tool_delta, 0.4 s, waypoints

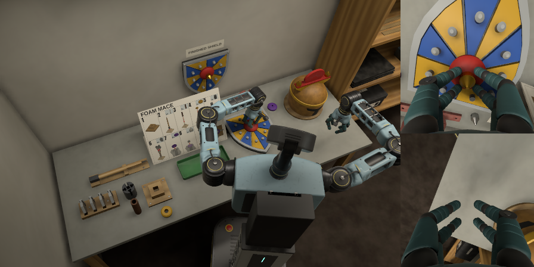R 677 1380 966, 0 100 0, -78 0 62, 22, tips 19 -19 131, 19 19 131, -19 19 131, -19 -19 131. L 270 1457 1054, 0 100 0, -73 0 -69, 20, tips 19 19 131, 19 -17 131, -19 -18 131, -19 18 131. Base. Camera 1515, 0 83 56, 100 0 0

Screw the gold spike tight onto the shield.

R500500500500500500499t500500500i500500500m500500500r500500500 L500500499500500464501t500499500i500499500m500500500r500501500 B500500500
